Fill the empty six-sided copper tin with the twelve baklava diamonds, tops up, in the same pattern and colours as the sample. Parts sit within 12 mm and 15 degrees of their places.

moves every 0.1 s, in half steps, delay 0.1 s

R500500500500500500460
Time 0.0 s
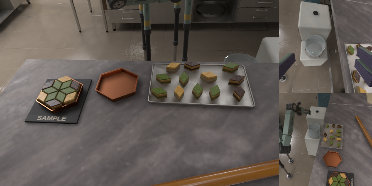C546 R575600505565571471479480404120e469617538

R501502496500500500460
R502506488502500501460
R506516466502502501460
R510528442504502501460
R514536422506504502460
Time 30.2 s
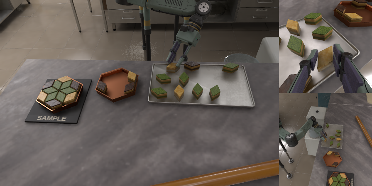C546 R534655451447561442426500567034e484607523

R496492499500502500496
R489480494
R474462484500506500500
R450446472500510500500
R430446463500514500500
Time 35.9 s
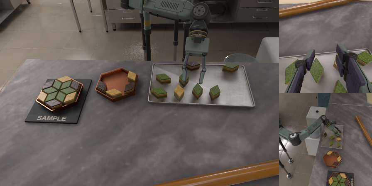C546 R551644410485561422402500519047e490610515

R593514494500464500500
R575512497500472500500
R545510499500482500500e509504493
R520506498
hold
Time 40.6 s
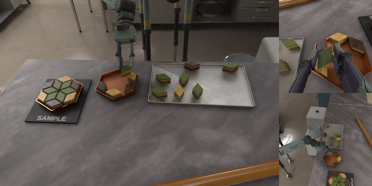C546 R478644440496561421402511514033e457623574

R480504508500502500500
R493502502
hold
hold
R502508501
R503518499500498500500
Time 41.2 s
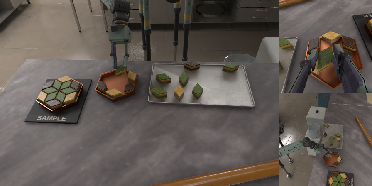C546 R475644441495561421402511515033e457624575

R503528499
R504532499
R504534501
R504528501
R502520501
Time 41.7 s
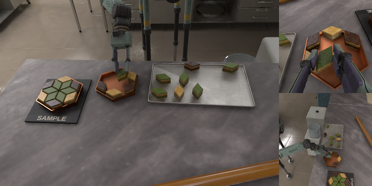C546 R476652440496561421402511514033e456628575

R501510498
R500504500
R500502500
hold
hold
R500500500500500500510
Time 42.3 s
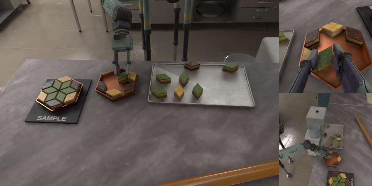C546 R477654440496561421402511514033e456629575

hold
hold
hold
hold
hold
R500494500
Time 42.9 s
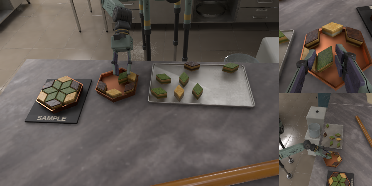C546 R477654440496561421402511514043e456629575

R500482500
R504468499500498500500
R512454502500496500500
R530454504499488502504
R559460508499478504500
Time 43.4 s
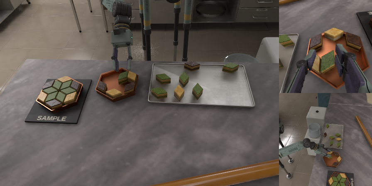C546 R480645441499561421401510509044e456625575

R580476509501470504500
R594488510501464504500
R600498512501462504500
R602500512501462503500
R600500512501462503500
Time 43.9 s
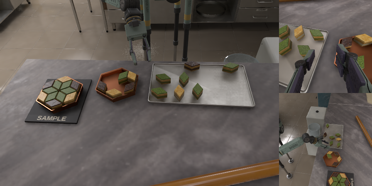C546 R504642444520562424402506479047e457625572

R602502512501460504500
R597504513501462504500
R599508513501462504500
R599512513501462504500
R602514512502460505500
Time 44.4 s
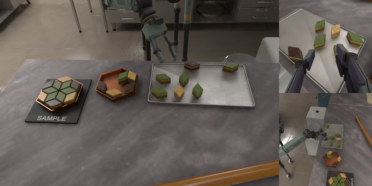C546 R531644448543563435416502446047e458628562

R595514512502462505500
R589514512501466503500
R569512509499474502500
R542510506499484502500
R518506502500492500500
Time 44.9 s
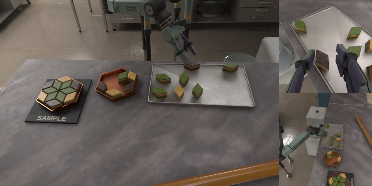C546 R550647451556565449433500426047e462631550

R506502502
hold
hold
hold
R500510500
R500520500
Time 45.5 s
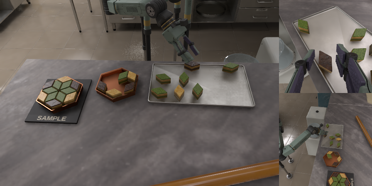C546 R551648451557565450434500425047e462631550

R500528500
R500530500
R500524500
R500516500
hold
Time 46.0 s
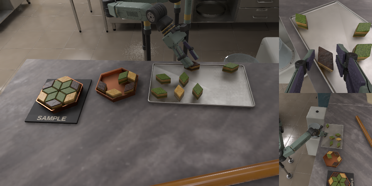C546 R551654451557565450434500425047e462635551

hold
hold
R500500500502500501484
hold
hold
hold
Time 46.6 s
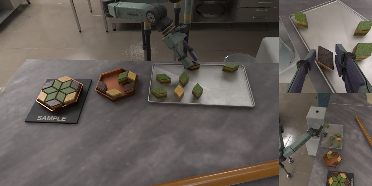C546 R551654451557566450434501425035e462635550

hold
hold
R496492501500500500496
R487478500
R466462499
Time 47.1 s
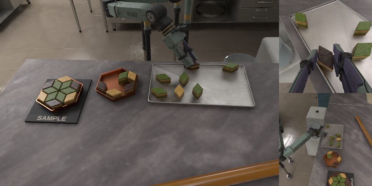C546 R550652451557566450434500425033e462634551

R439448498500498500500
R416446498
R401454499500498500500
R392470499500498500500
R395488497500498500500
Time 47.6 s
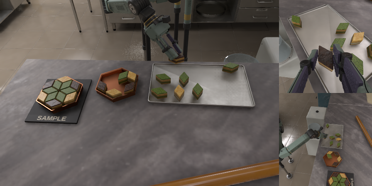C546 R528641450557566451435500424033e459633558

R395498497500498500500
R395502497500498500500
R395504497
R395506497499498502500
R395508497
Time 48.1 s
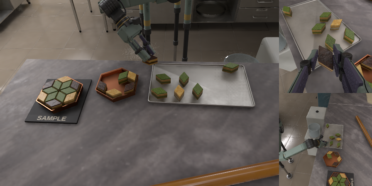C546 R500641449559565452437500423033e458637562

R395510497502498501500
R399512499502498501500
R408510497
R427510498
R458506498
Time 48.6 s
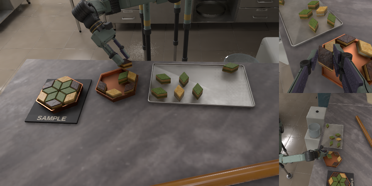C546 R474644449559565453438500422033e459637559

R480504497499500502500
hold
hold
hold
hold
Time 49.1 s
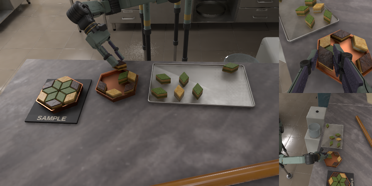C546 R472644448559566453438500422033e459636558

R500508500502500501500
R502518501
R502528501502502501500
R500534500
R500534500
R500528500
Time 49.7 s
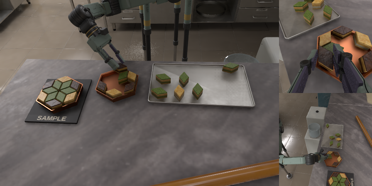C546 R472651448558567453437500422033e459640559

R499520502
R499512502
hold
hold
hold
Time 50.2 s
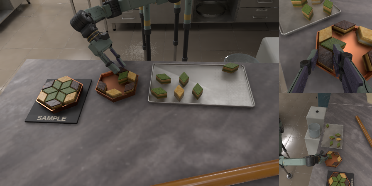C546 R472654449558567453437500422033e459642560

R500500500500500500510
hold
hold
hold
R501494498
R501482498
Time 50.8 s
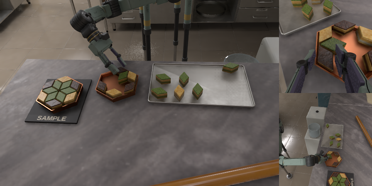C546 R472654449558567453437500422043e459641560

R512468496500502500500
R530456492498504499500
R555454483498508499504
R577460474497514497500
R591478470497516497500
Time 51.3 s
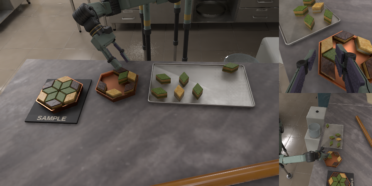C546 R481645446556566450434500425044e459637559

R593496469497516497500
R595508470497518497500
R597514470497518497500e501496498
R591514470495516496500e501490490
R584514472495514496500e505488485
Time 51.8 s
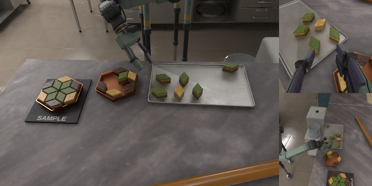C546 R506645438549563440423500436047e459636558

R567512479497512497500e502490482
R543506487
R517510495500504500500
R505502498
hold
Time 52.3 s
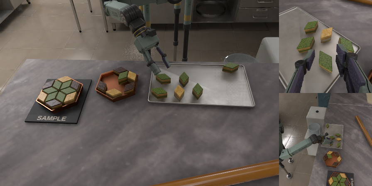C546 R518647434545562436418500443047e460634555

hold
hold
hold
R498510499
R499520497
R499528497
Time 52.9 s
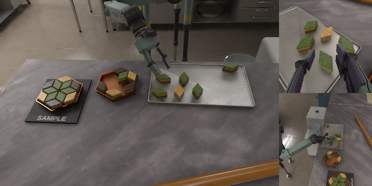C546 R518649434545562436418500442047e460635555

R501530498
R500524500
R499516502
R499508502
hold
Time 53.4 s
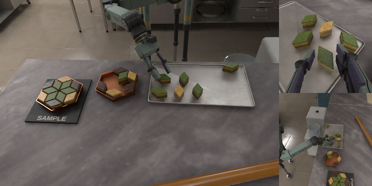C546 R518654434545562436418500442047e460638556

hold
hold
R500500500500500500484
hold
hold
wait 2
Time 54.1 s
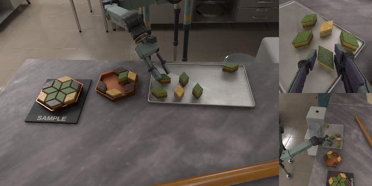C546 R518655434545562436418500442035e460638556

hold
R496492499500500500496
R490478499500498500500
R472460496501494498500
R445448494503488497500
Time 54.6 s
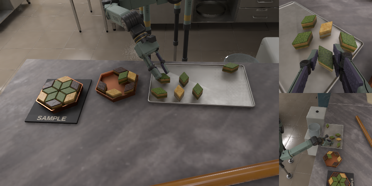C546 R517652434546562436419500442033e460637555

R422448492504484495500
R412460491505482493500
R406476490506482494500
R408496489506482496500
R410508490504482495500
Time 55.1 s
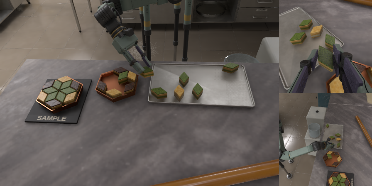C546 R495641431558562447429507430033e463635547

R414514491504482495500
R433512491503486497500
R461506495
R484504499502498501500
R494502500
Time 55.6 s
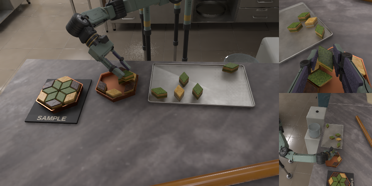C546 R478644429566560456438511422033e468632537

hold
hold
hold
R500510500501500503500
R500520500
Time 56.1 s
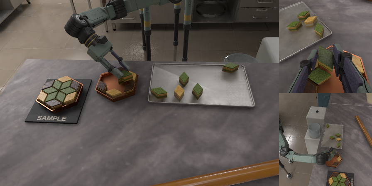C546 R478644429566561457438511422033e468632537

R502530501
R501534503
R501532503
R501528503
R501520503
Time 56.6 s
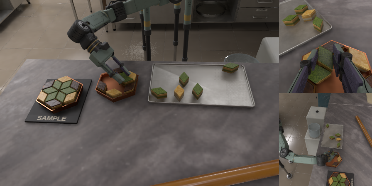C546 R478653430566562457438511422033e467637539

R501512503
hold
R500502500
hold
hold
R500500500500500500510
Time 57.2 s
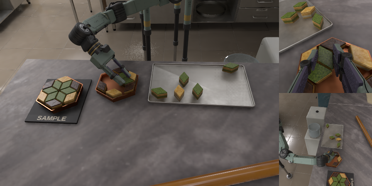C546 R478654430566562457438511422033e467638539

hold
hold
hold
R500498500
R500488500
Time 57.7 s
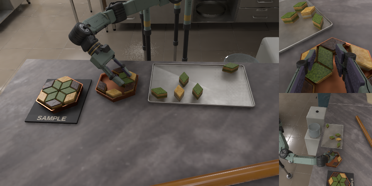C546 R478654430566562457438511422043e467638539

R503474499
R510460501
R520452503500500500504
R547456506499498502500
R574468507
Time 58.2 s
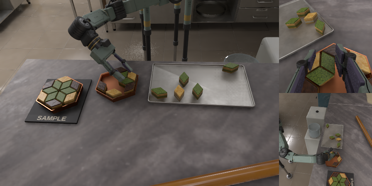C546 R481645430566562457438511422044e467634540

R592484509497496501500
R600496512
R606500512497496501500
R604500513497496501500
R604500513496496501500
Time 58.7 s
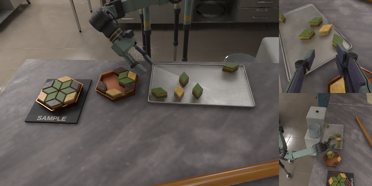C546 R507642433566562457440508420047e465637544

R604500511496496501500
R604500511497496501500
R606500512498496499500
R606500512498494499500
R606500512497494501500
